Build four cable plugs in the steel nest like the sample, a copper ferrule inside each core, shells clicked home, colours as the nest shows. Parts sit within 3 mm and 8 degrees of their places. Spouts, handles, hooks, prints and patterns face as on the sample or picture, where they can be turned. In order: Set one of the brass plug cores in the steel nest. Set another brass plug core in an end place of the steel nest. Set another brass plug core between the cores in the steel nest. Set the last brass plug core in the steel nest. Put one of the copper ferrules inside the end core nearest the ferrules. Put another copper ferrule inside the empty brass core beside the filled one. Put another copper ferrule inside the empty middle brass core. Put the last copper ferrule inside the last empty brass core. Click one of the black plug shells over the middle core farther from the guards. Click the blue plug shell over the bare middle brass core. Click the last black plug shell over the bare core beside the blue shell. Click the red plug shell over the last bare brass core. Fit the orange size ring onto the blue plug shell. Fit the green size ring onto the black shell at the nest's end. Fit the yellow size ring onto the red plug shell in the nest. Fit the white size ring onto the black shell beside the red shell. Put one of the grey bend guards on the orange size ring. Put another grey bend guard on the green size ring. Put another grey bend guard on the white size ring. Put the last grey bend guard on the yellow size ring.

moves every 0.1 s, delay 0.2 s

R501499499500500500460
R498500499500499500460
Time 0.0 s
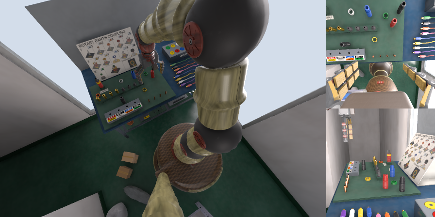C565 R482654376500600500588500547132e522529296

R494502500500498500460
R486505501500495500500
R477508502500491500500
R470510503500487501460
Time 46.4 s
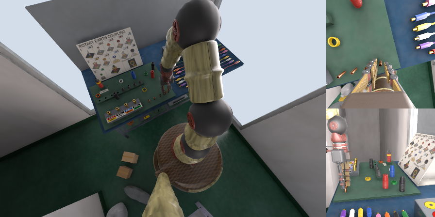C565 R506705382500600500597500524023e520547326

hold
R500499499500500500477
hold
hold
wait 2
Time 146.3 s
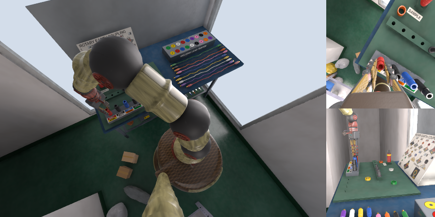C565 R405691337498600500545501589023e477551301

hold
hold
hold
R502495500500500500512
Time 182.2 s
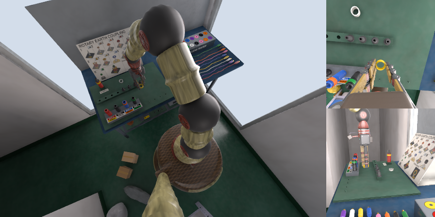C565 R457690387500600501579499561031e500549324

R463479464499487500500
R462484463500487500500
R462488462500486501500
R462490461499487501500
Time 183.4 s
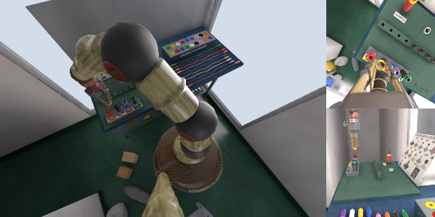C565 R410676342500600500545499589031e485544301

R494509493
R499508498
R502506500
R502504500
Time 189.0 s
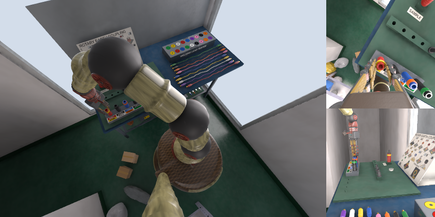C565 R404691337499600500544500590031e476551301

hold
hold
hold
hold
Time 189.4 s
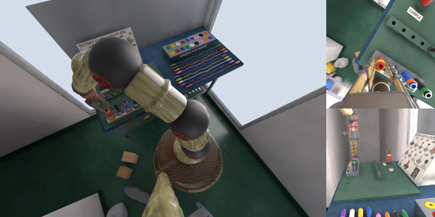C565 R405691337499600500544500590042e476551301

hold
R501494499500500500505
R502490499
R502486499
R502484501500501500500
R502481509500502500500
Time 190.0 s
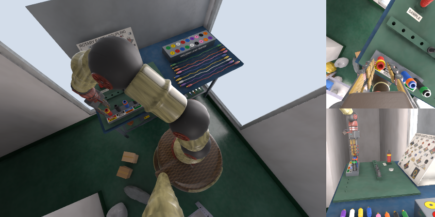C565 R405689337500600500544500590042e477550301

R503481520500503500500
R504486534500505500500
R505494545500507500500
R507501550500508500500
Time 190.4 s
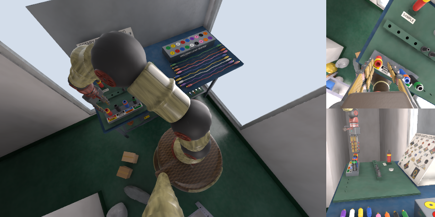C565 R405683341500600500546500589047e479548302

R506504551500509500500
R506506550501510500500
R506508550501510500500
R507509549501510500500
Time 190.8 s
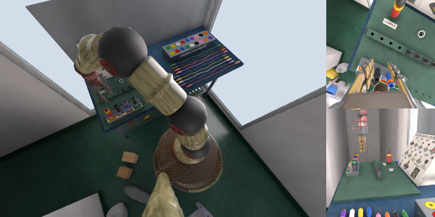C565 R407683361500600499556501583047e478552311

R507509550501510500500
R506510550501509500500
R506511549501508500500
R506512548501507500500
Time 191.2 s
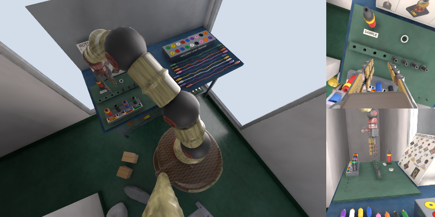C565 R409687382500600499568500574047e476560323

R506512547501506500500
R506513542
R505513535501501501500
R503513524
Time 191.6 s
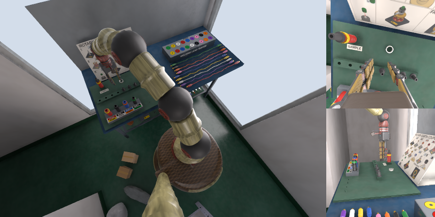C565 R411693402501600499575500566047e474571335

R502512515
R502510506
R502508501
R501506499
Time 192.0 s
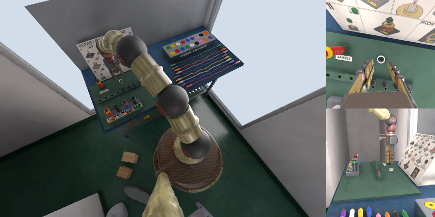C565 R412699413500600499576500565047e474580342

R501503499
hold
hold
hold
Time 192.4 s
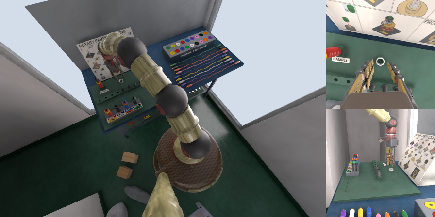C565 R413702414500600500576500565047e473582343

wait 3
R501502499
R501505499
R501509499
R501511500
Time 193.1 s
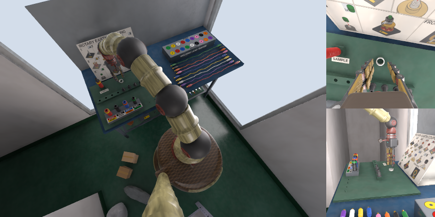C565 R412703414500600500576500565047e473582343

R501513499
R501511499
R501507499
R502504499
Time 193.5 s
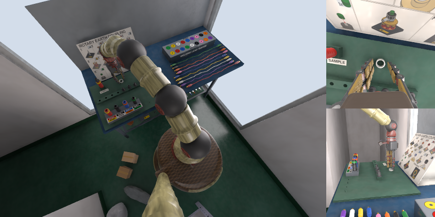C565 R412708414500600500576500565047e472585344

hold
hold
R501498500
hold
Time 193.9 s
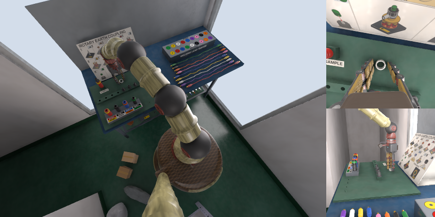C565 R412711414500600500576500565047e472586345

R501498500500500500477
hold
hold
hold
hold
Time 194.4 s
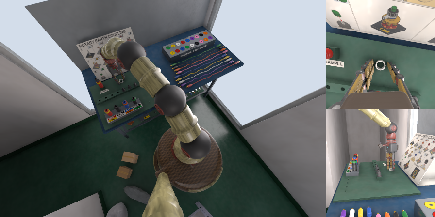C565 R412711414500600500576500565047e472586345

hold
hold
hold
hold
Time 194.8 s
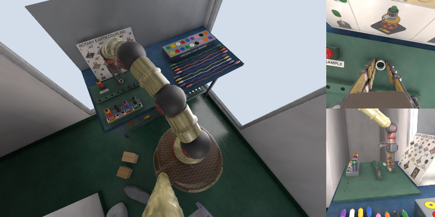C565 R412711414500600500576500565032e472586345

hold
R502498499500500500490
hold
hold
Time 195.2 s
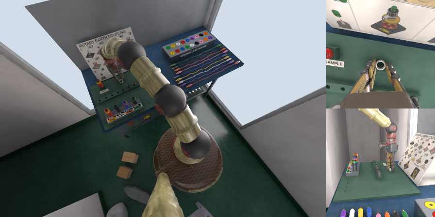C565 R412711414500600500576500565031e472586345

hold
hold
hold
R501495499
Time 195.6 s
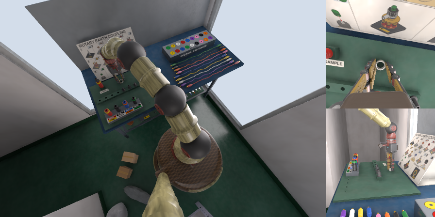C565 R412711414500600500576500565031e472586345

R501490499
R502484497
R503480492500499500500
R503475481500497500500
R504473470500496500500
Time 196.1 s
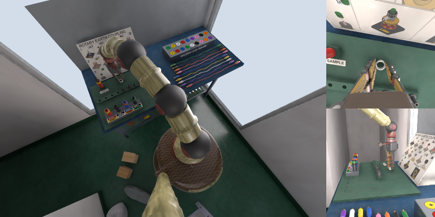C565 R413708413500600500576500565031e472584344

R505471462500494500500
R506472457500493500500
R506474453499492500500
R506476453499492499500
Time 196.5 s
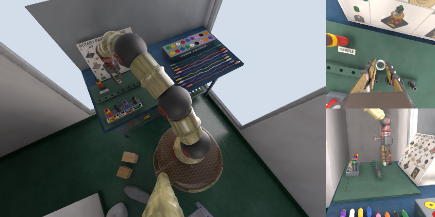C565 R413698403500600501572500570031e475572336

R507478452499492499500
R506479452499492500500
R506479451499493500500
R506480450499493499500
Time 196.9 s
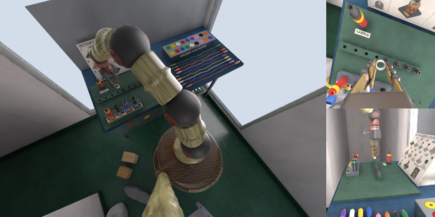C565 R415688383500600501563499577031e479558323

R506481450499494499500
R506483452499495500500
R506486456499497500500
R506490462
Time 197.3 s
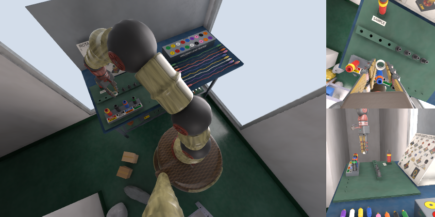C565 R417679360500600501555499584031e486546307

R504497471
R503503480
R502508489
R502508497
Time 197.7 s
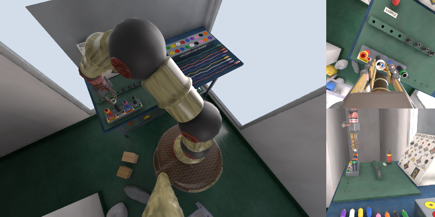C565 R418677347500600501553499585031e489543302

R501506500
R501503500
hold
hold
